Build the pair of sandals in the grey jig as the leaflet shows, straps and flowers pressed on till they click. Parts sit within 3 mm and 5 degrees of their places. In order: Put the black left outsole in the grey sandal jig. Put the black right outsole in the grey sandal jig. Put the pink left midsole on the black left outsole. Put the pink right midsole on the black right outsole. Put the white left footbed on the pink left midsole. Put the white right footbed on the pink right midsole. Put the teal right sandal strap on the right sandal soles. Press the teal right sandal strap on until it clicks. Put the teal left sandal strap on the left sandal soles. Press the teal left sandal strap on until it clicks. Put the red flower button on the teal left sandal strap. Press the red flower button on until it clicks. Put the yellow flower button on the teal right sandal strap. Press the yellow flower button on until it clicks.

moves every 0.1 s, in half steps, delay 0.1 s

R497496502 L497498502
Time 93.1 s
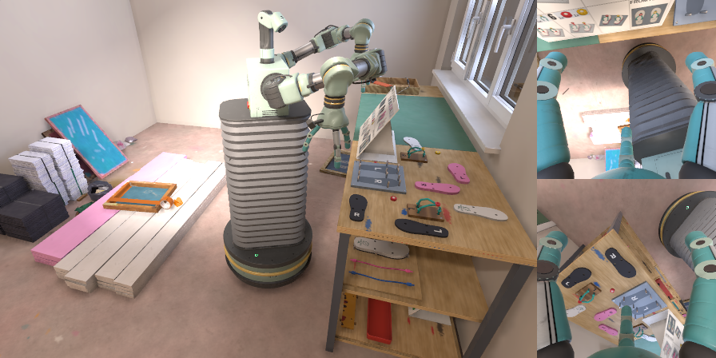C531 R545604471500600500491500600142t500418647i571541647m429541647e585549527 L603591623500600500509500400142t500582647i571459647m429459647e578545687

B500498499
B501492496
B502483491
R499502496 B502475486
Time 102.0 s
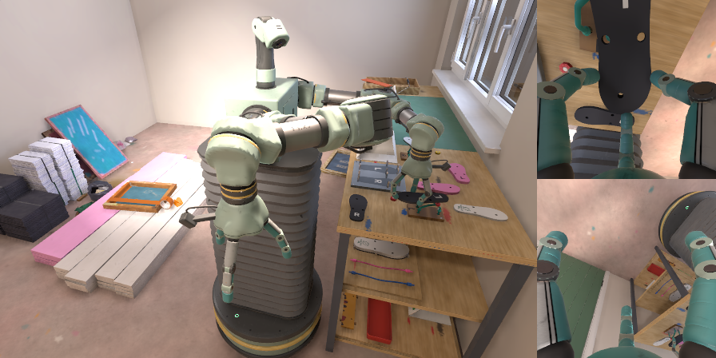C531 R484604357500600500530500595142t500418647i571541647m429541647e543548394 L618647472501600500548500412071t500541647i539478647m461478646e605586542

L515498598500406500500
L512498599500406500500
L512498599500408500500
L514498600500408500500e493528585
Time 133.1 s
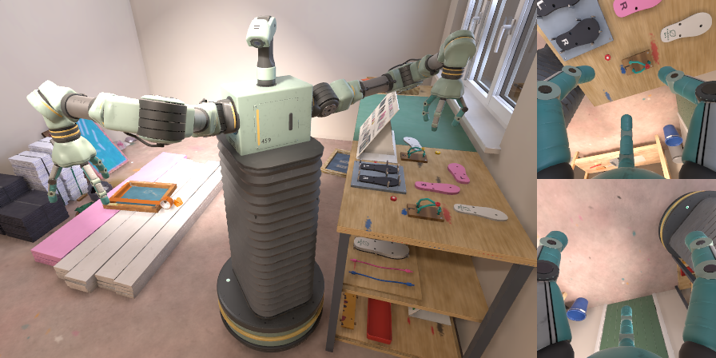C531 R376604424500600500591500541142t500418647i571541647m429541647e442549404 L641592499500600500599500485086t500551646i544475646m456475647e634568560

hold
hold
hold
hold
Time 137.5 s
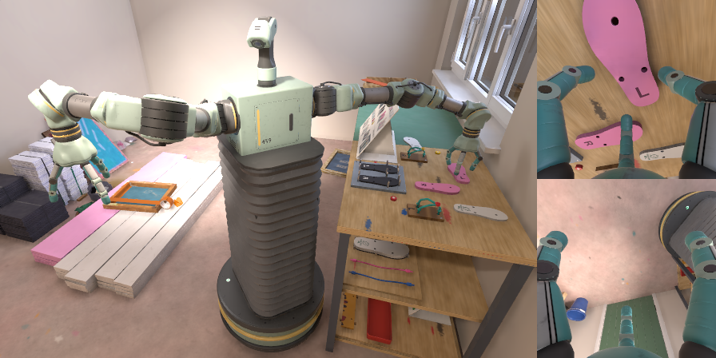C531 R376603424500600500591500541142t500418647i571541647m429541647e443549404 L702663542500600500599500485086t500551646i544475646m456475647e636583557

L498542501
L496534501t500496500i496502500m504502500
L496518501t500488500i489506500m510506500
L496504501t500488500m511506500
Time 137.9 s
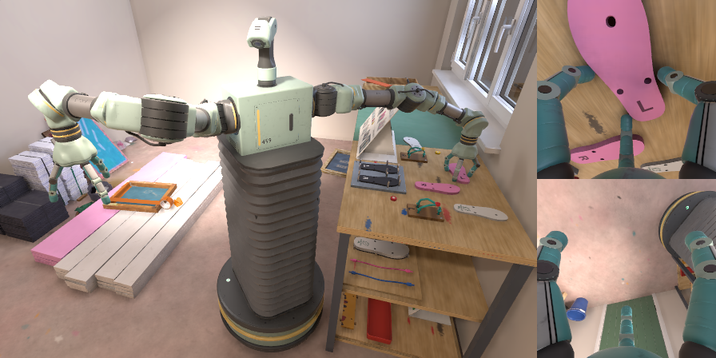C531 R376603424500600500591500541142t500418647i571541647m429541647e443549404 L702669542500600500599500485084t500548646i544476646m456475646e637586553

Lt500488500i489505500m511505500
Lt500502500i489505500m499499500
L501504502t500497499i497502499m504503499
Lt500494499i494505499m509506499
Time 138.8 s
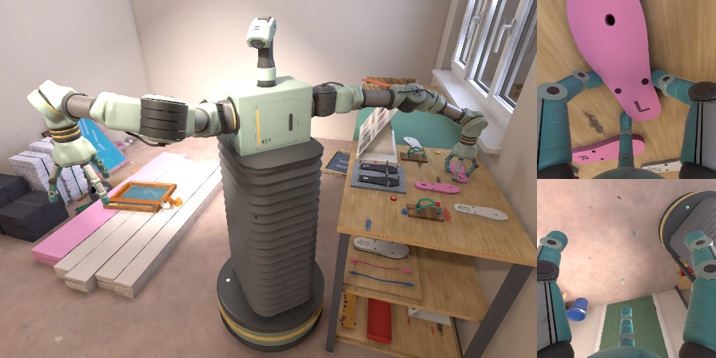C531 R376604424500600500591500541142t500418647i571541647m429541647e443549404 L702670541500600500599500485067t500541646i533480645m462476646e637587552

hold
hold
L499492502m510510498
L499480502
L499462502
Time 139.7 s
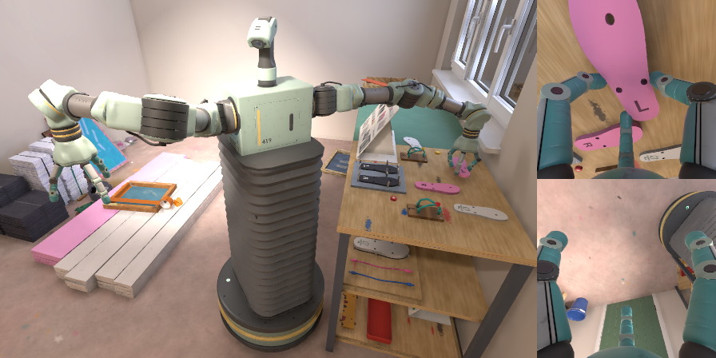C531 R376603424500600500591500541142t500418647i571541647m429541647e443549404 L702660542500600500599500485061t500539646i530482645m463479646e636583557

L464378511500524500500
L435404520500548500500
L408436528500568500500t500488498i496504500m510511498e451536607
L390466532502582499500
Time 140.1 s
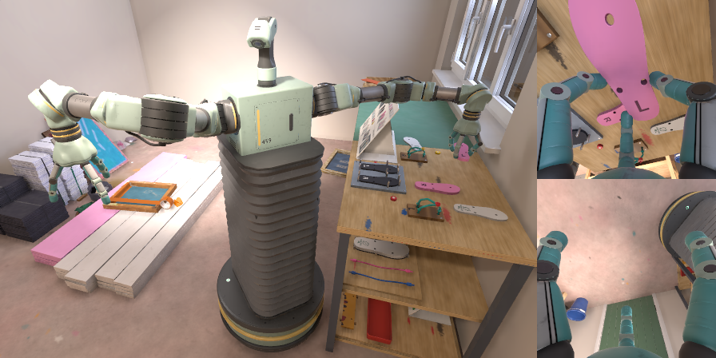C531 R376603424500600500591500541142t500418647i571541647m429541647e443549404 L696642543500600499595499469061t500538646i530483645m463479646e632584569

L382484530502588499500
L378492525502590499500t500490498i494504498m513506498
L376496517501590502500
L376498513501590502500e439510573
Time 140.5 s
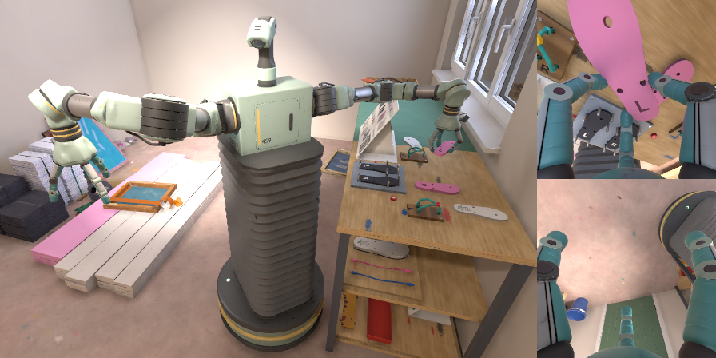C531 R376603424500600500591500541142t500418647i571541647m429541647e443549404 L677640548501600500569499427056t500537647i527482645m468480646e621589587

L375498507501590502500e439506567
L376498505501590502500e441504560
L375498503501590502500e442498556
L377498502501590502500e441494554
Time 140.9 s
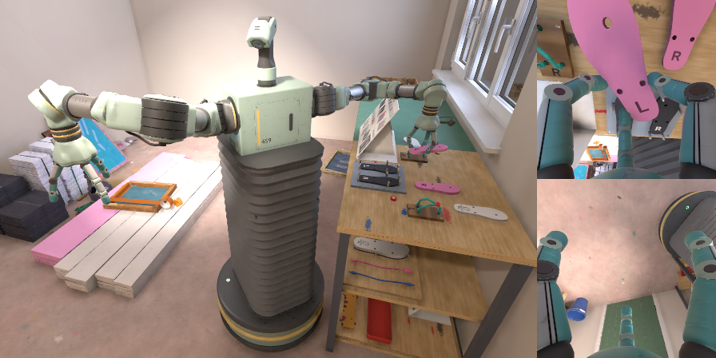C531 R376603424500600500591500541142t500418647i571541647m429541647e443549404 L657639549501600500524500403054t500536647i527482645m470480646e611590599

L377502502501590502500e445490546
L385512502501584502500e448496541
L398526502499572502500
L433536500499548502500
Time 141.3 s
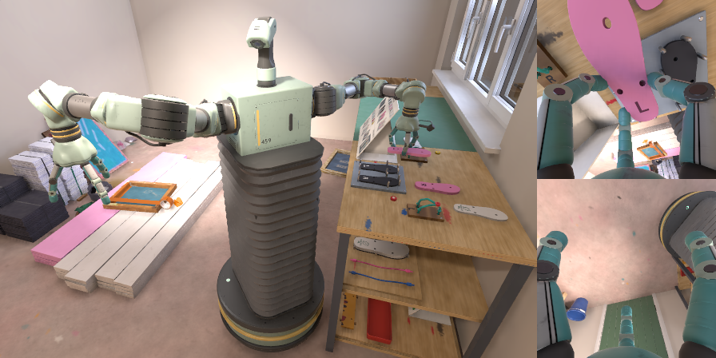C531 R376604424500600500591500541142t500418647i571541647m429541647e443549404 L637641549501600500474501404054t500536647i527482645m471480646e601589607

L465540500
L489530499
L498516501500502500500
hold
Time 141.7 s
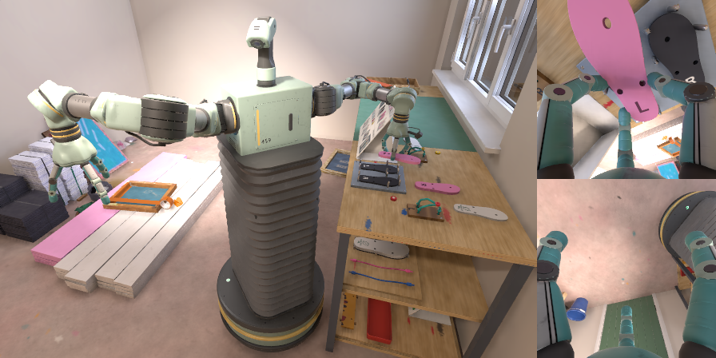C531 R376604424500600500591500541142t500418647i571541647m429541647e443549404 L631647549500600500459500409054t500536647i527482645m471480646e597591610

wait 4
L501498502
hold
L501498502
hold
hold
L499498502 B502497505
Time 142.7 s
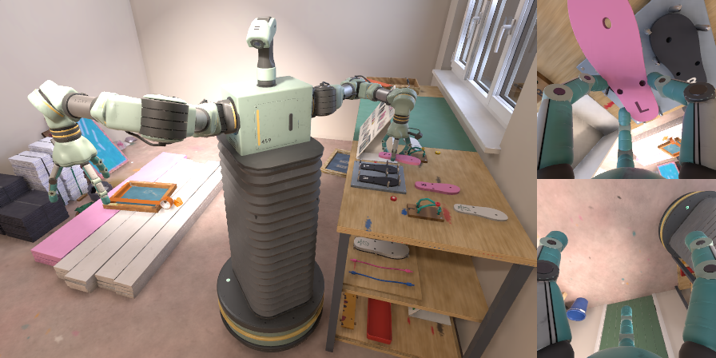C531 R376604424500600500591500541142t500418647i571541647m429541647e443549404 L631647549500600500459500409053t500536647i527482645m471480646e597591610

B507490519
B515480538
B521473553
B523470557
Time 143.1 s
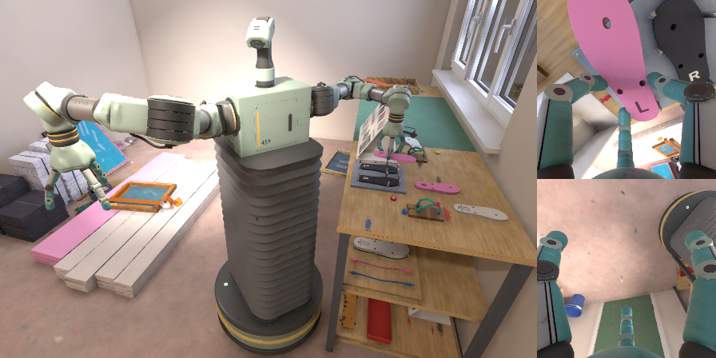C531 R381603411500600499588501547142t500418647i571541647m429541647e447549398 L626648554500600499465500406053t500536647i527482645m471480646e590591611

B520473551
B514481535
B506492516
hold
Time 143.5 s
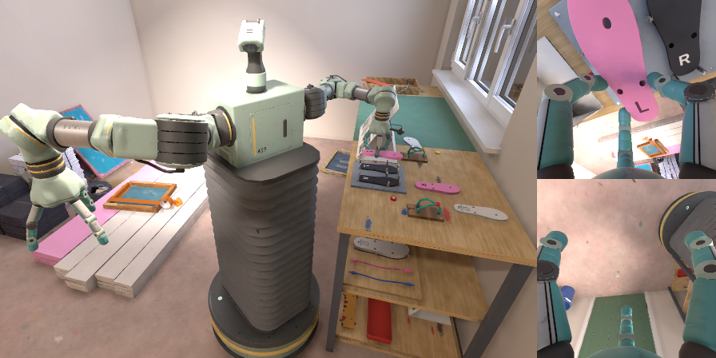C531 R389605383500600501581499558142t500418647i571541647m429541647e458549380 L614646557501600501477501403053t500536647i527482645m471480646e570591612

hold
hold
hold
hold
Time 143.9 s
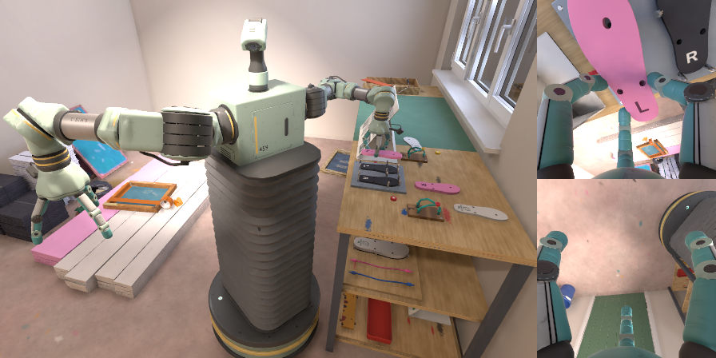C531 R390603387500600500582500558142t500418647i571541647m429541647e459549380 L615648560500600500477500403053t500536647i527482645m471480646e569591612

hold
hold
hold
hold
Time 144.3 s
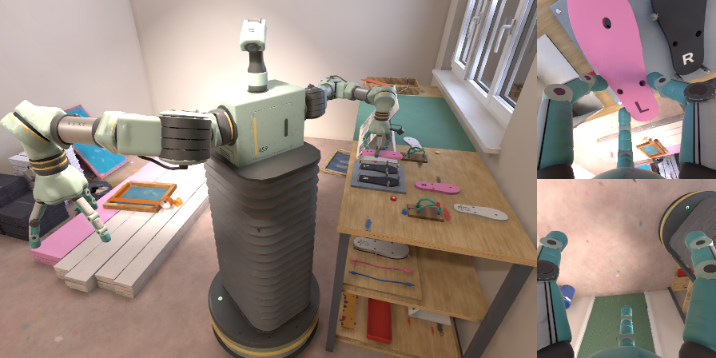C531 R390604385500600500582500558142t500418647i571541647m429541647e459549380 L615647559500600500477500403053t500536647i527482645m471480646e569591612

hold
hold
L498500500
L499512506
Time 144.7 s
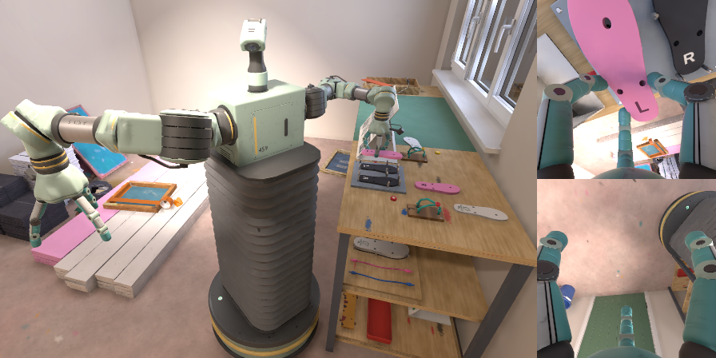C531 R390604386500600500582500558142t500418647i571541647m429541647e459549380 L615647559500600500477500403053t500536647i527482645m471480646e569591612

L501526510500498500500
L502538516
L504544516
L501544514500498500500e494522499
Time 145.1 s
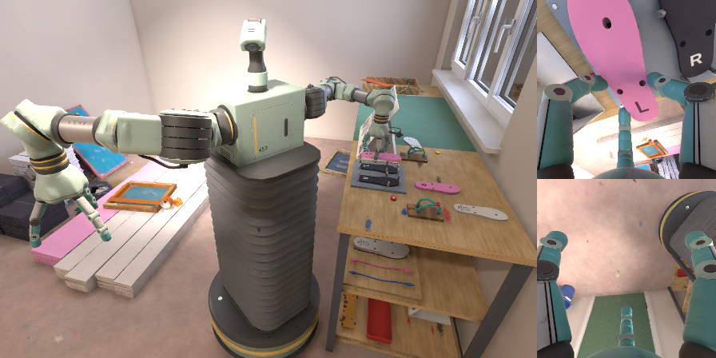C531 R390604386500600500582500558142t500418647i571541647m429541647e459549380 L615652560500600500478500402053t500536647i527482645m471480646e568592612

L501542512e494524499
L499540508
L498536504
L498534502
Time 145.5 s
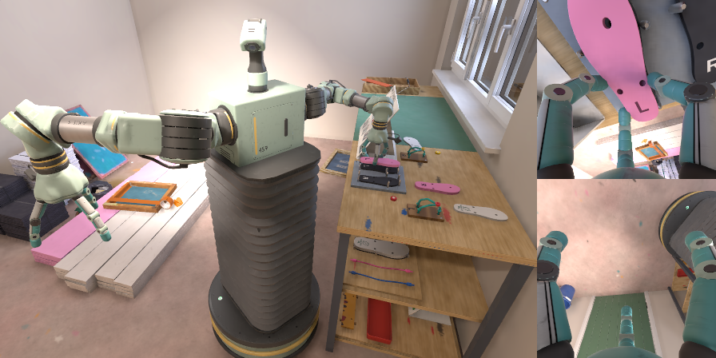C531 R390603386500600500582500558142t500418647i571541647m429541647e459549380 L616659562500600500479500402053t500536647i527482645m471480646e567595612

L498528500i497504499m505506498
L500518500t500497499i501502500m501504499
L500506500t500506500i510497502m493499501
Lt500512500i515494501m487496501
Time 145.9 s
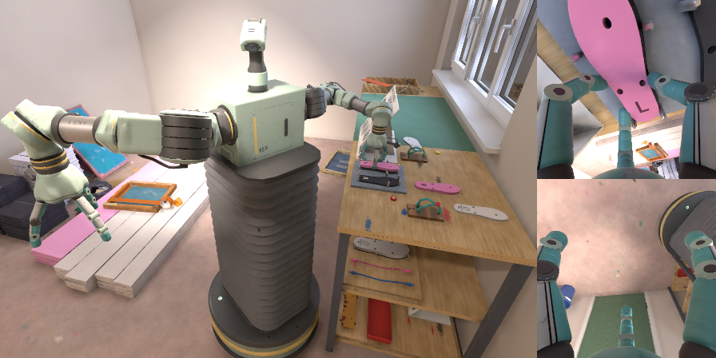C531 R390604386500600500582500558142t500418647i571541647m429541647e459549380 L616664562500600500479500402055t500537647i528482645m470480646e567597612

Lt500512500i515493501m487495501
L498496502i509495500
Lt500503500m497498500
hold
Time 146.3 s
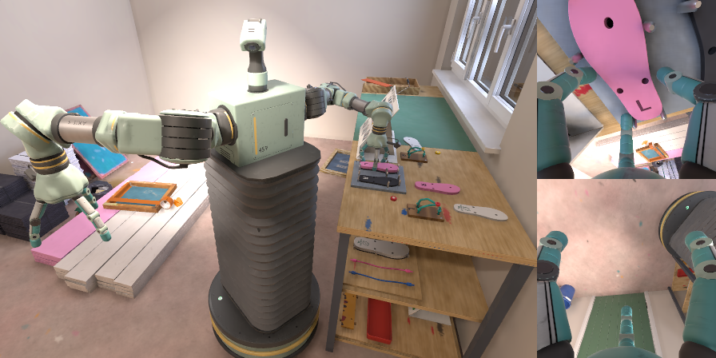C531 R390604386500600500582500558142t500418647i571541647m429541647e459549380 L616664562500600500479500402083t500550647i543475647m457475647e567597612

hold
L498478500
L500456500t500504500i503498500m496498500e502486502
L507426493500502500500i504498500e512474501
L519408484500504500500i503498500e531462493
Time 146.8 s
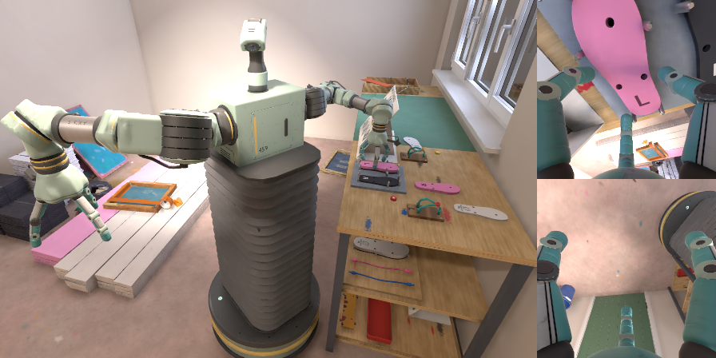C531 R390603386500600500582500558142t500418647i571541647m429541647e459549380 L616660562500600500479500402087t500552647i544474647m456474647e567596612

L547418465500512500500e562462480
L575440444500518500500t500501500e598468456
L597470428500524500500e617478440
L608486419500526500500e620482430
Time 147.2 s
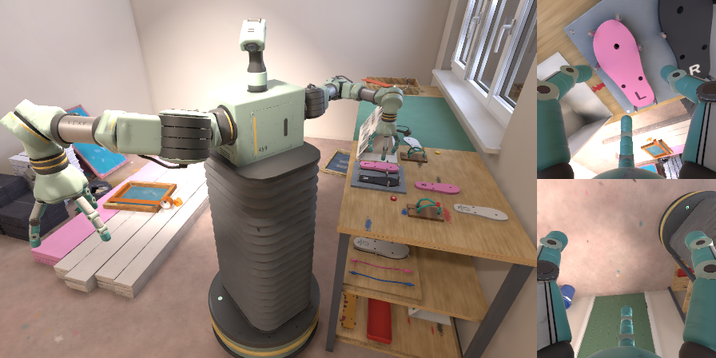C531 R389604386500600500582500558142t500418647i571541647m429541647e459549380 L624648556500600500472500404091t500554647i546473647m454473647e575590609

L610494419500526500500e615480422
L608496419498526500500e608482415
L608496419500526498500
L608496419500526498500
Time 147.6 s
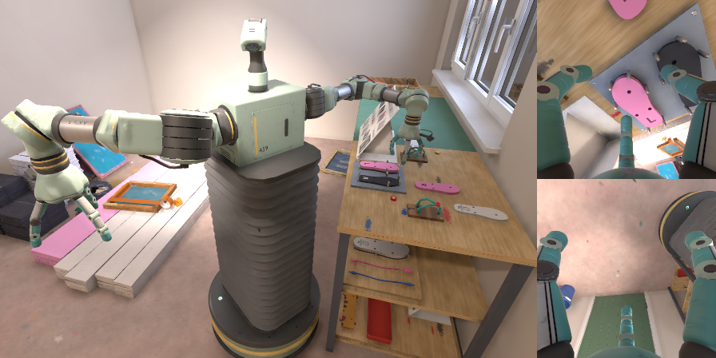C531 R390603386500600500582500558142t500418647i571541647m429541647e459549380 L643647542499600500458500409092t500554647i546473647m454473647e595587597

L608496419500528498500
L608498419500528498500
L608498419500528498500
L606500419500526498500
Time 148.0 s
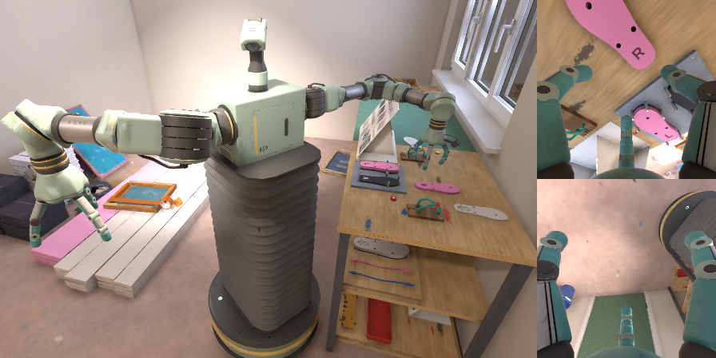C531 R390603386500600500582500558142t500418647i571541647m429541647e459549380 L661647528499600500444500417092t500554647i546473647m454473647e610583580

L599510424500524498500
L586522435500520498500
L556534456500514498500
L528538479
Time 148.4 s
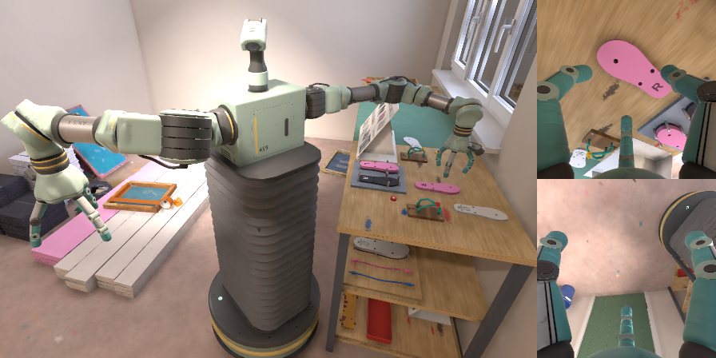C531 R390603386500600500582500558142t500418647i571541647m429541647e459549380 L678650516499600500434500425092t500554647i546473647m454473647e621580560

L508528495
hold
hold
hold
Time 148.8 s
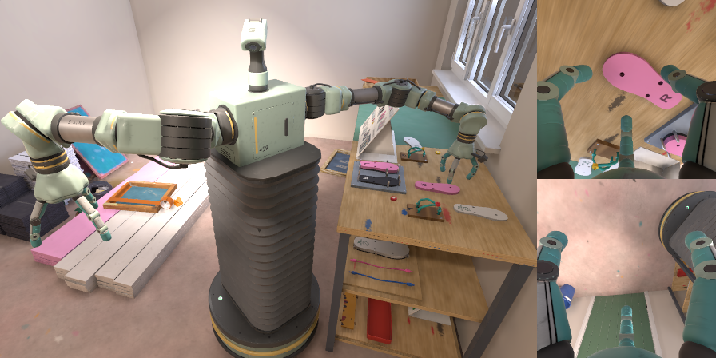C531 R390603386500600500582500558142t500418647i571541647m429541647e458548380 L680654515500600500432500427092t500554647i546473647m454473647e623582554

hold
hold
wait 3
L496494500
hold
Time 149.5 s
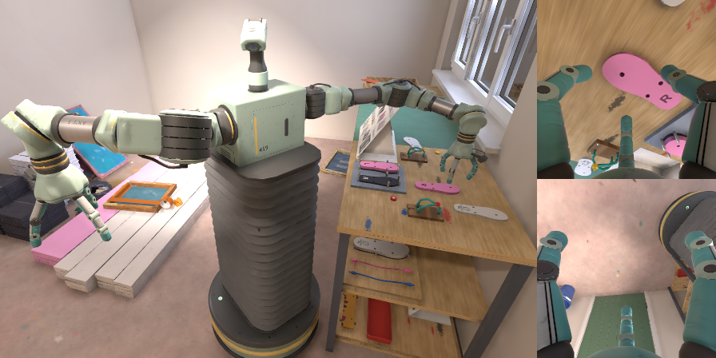C531 R390603386500600500582500558142t500418647i571541647m429541647e458548380 L680654514500600500432500427092t500554647i546473647m454473647e623582554

hold
hold
L498514502
L498530502
L498550502
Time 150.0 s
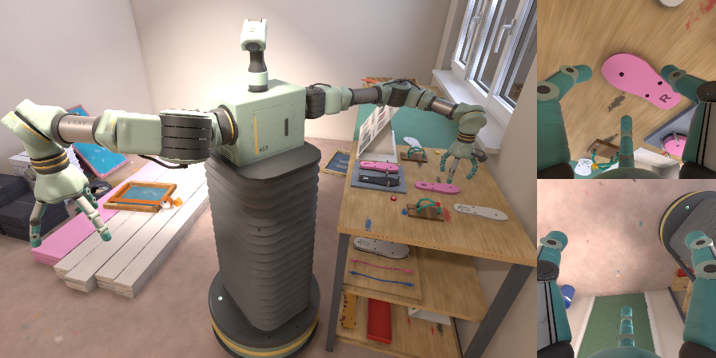C531 R390603386500600500582500558142t500418647i571541647m429541647e458548380 L680654514500600500432500427092t500554647i546473647m454473647e623582554

L498558500498500500500
L498558500
L498552502
L498544502
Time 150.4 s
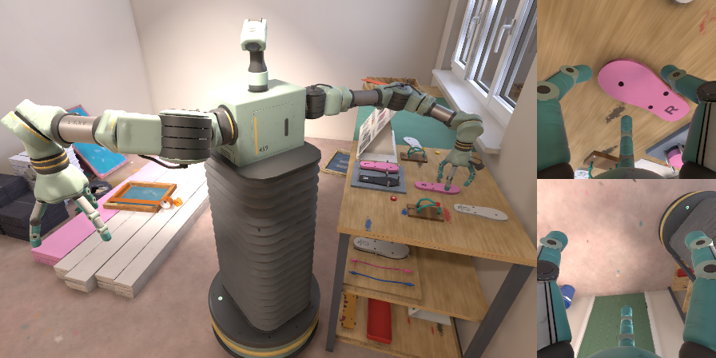C531 R390603386500600500582500558142t500418647i571541647m429541647e458548380 L680664515500600500432500427092t500554647i546473647m454473647e624585552

L498534502t500496500i496502500m503502500
L496518500t500488500i490506500m510506500
L496504500t500488500i490506500
Lt500488500i490506500m511506500
